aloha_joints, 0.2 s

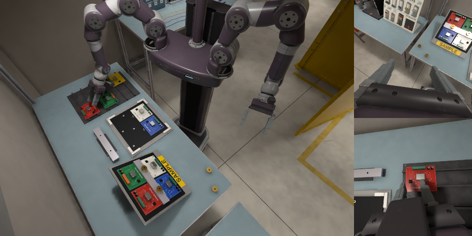R joints 44 41 55 81 -34 -37 4, 418 -426 938, 61 -12 -78, -21 -98 -1, 38. L joints 92 9 50 115 89 47 4, 213 444 1102, 73 7 -68, 6 -100 -4, 94. Torso joints 890. Base. Camera 787 373 1835, -49 -28 -83, -52 86 1
[1.611, 0.161, 0.878, 2.013, 1.549, 0.818, 0.061, 1.00, 0.762, 0.716, 0.967, 1.415, -0.601, -0.638, 0.061, 0.40, 0.890, 0.000, 0.000, 0.000]

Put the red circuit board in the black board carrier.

[1.611, 0.161, 0.879, 2.012, 1.550, 0.818, 0.061, 1.00, 0.738, 0.764, 0.963, 1.343, -0.447, -0.615, 0.061, 0.40, 0.890, 0.000, 0.000, 0.001]
